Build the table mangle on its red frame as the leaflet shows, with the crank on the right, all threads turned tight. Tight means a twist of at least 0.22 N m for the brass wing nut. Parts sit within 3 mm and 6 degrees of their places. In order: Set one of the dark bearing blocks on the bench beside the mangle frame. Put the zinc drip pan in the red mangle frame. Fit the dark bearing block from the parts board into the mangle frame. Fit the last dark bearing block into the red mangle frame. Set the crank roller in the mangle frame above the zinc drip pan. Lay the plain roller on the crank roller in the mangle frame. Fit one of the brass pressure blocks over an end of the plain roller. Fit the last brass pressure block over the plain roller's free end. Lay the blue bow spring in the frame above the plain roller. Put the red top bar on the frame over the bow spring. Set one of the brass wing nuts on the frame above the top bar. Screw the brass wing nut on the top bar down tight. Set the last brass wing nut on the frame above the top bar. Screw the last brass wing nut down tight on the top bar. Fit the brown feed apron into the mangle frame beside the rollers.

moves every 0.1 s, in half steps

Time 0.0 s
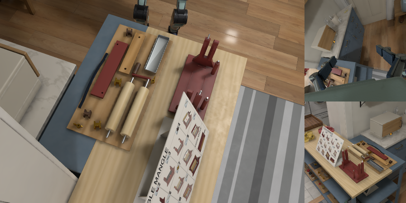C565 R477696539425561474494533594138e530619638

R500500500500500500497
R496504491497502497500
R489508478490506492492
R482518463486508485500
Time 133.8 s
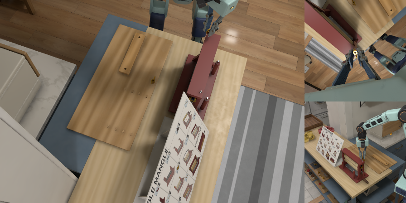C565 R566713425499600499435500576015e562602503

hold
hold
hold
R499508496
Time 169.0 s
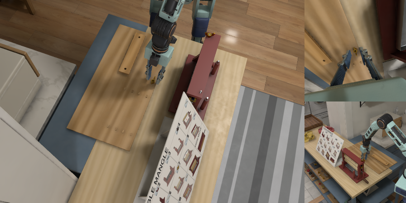C565 R515765400492599485590500456034e549630463

R499518496
hold
R500502500
R500500502500500500473
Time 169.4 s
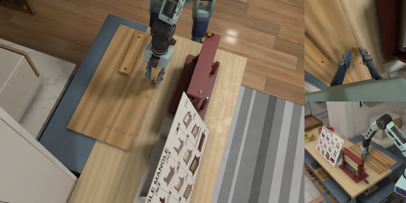C565 R515766400492599485590500456034e548632462

hold
R500500500
hold
hold
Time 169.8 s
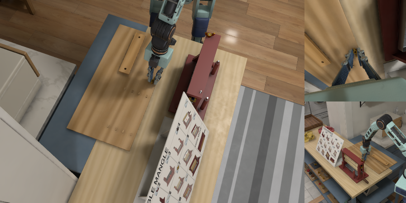C565 R515766400492599485590500456015e548632462

hold
hold
hold
R500486500
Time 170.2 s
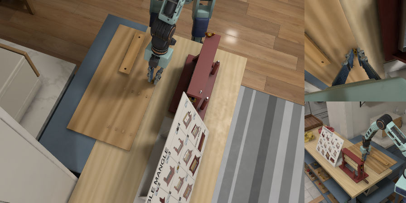C565 R515766400492599485590500456015e548632462

R500470500
R505452497500492500500
R510440490500484500500
R515438484502474500500
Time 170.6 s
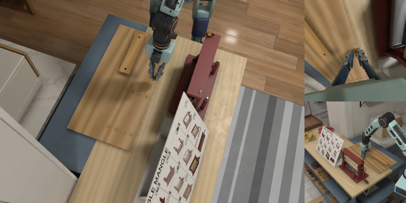C565 R516757399493598484592500461015e549626467

R522442479502466502500
R525446476500464502500
R527446474498464502500
R527446474495464503500
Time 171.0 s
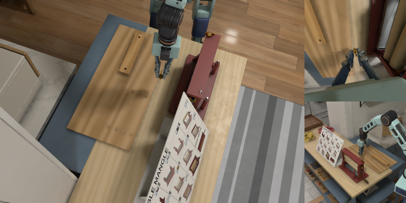C565 R522743393496598483600502491015e549622471

R527448474493464504500
R529448473491464506500
R527448474492466508500e515482519
R529450473492466508500
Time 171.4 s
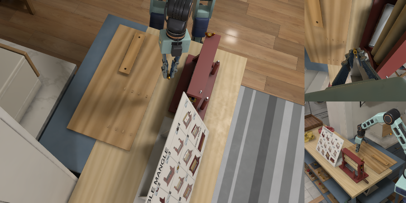C565 R528731388497597476598508517015e551617476

R530450471493466508500
R528450471497466507500
R530450471501464506500
R530452471505464503500
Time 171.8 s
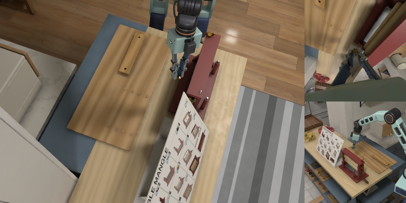C565 R535720381499597474589513543015e552616478

R532454470508464500500
R530456471510466498500
R532456470510464498500
R534460470509466496500
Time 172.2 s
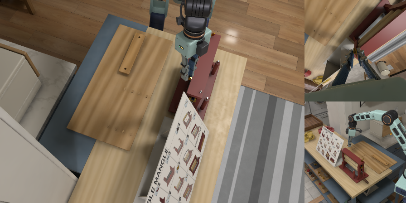C565 R542710375505598482575508566015e550620473

R536464467509466494500
R537468463509464494500
R538478461505466495500
R539506463503472495500
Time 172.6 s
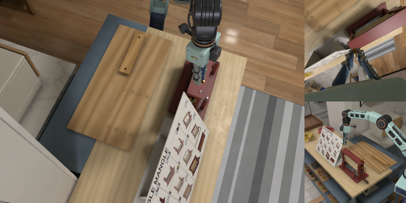C565 R549704368512599490557501582015e549631462

R534532470502480498500
R520542481500490498500
R510536492
R504522499
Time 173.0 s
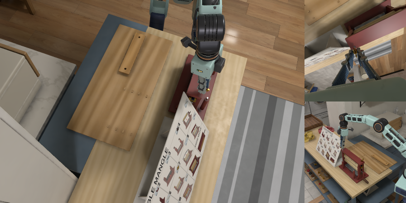C565 R554712363514599492550500587015e550639457

R500508500498500500500
hold
hold
R495504503
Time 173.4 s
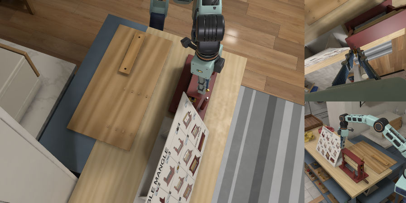C565 R554713363514599491549501587015e550638457

R493510506500500502500
R495510503
R500508500
R502508498
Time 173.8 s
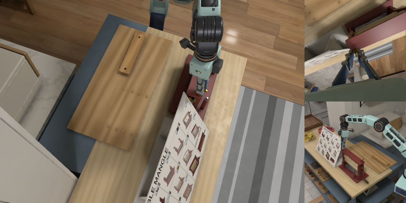C565 R553715364513599492549501587015e550638457

R502508500
R502510500
R500510500
R500508500
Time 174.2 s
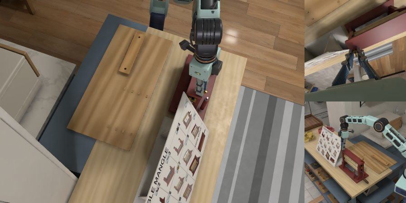C565 R553717364513599492549501587015e549638457

hold
hold
R500504500503500505500
R502504500507500511510
R502504500507500515500
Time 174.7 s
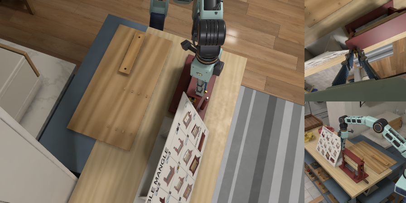C565 R554717364510599494549501587017e551640456

R502504498510500516500
R502502500509500514500
R502502500507502511500
hold
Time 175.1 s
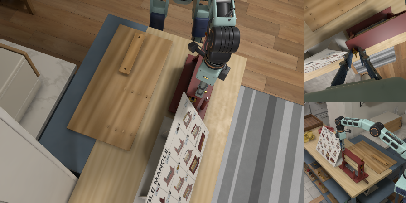C565 R554717364499600500550500587025e556647452

R500500500500500502500
R500500500500500500494
hold
hold
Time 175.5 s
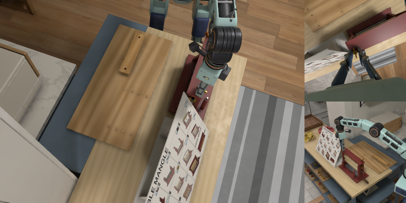C565 R554717364499600500550501587022e556647452

hold
hold
R500500498500544500500
R500500498500588500500
